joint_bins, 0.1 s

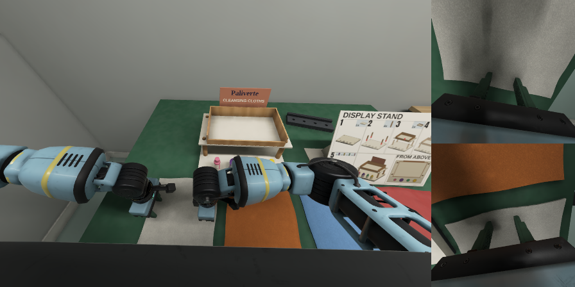R joints 83 10 -93 106 -118 90 9, 332 30 819, 0 0 -100, -100 4 0, 46. L joints 110 50 -124 128 67 -64 -10, 338 226 821, 0 0 -100, -100 5 0, 47. Torso joints 458. Base. Camera 161 2 1373, 67 1 -74, 2 -100 0

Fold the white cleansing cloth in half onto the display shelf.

128 128 128 128 128 128 128 107 127 128 128 128 127 128 128 109 128 128 128 128
